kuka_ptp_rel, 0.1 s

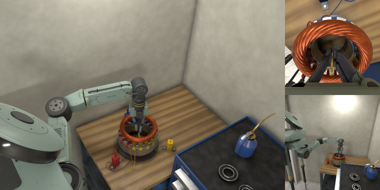R joints -74 102 82 95 -109 -98 93, 688 198 912, -5 -9 -99, 89 -45 0, 2. Torso joints 606. Base. Camera 107 -551 1989, 46 58 -67, 81 -59 5

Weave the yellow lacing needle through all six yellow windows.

PTP_REL {A1 -0.22, A2 0.01, A3 -0.32, A4 1.65, A5 -0.26, A6 0.21, A7 -1.46}
GRIP(0.1)
